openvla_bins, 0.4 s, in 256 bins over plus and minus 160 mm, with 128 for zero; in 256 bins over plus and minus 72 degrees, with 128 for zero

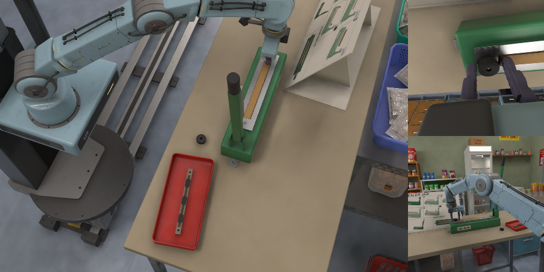R 199 -256 1520, 3 46 89, -25 86 -43, 37. Base. Camera 1329, -3 -46 -89

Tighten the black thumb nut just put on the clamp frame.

116 131 127 126 89 52 133 128 128 128
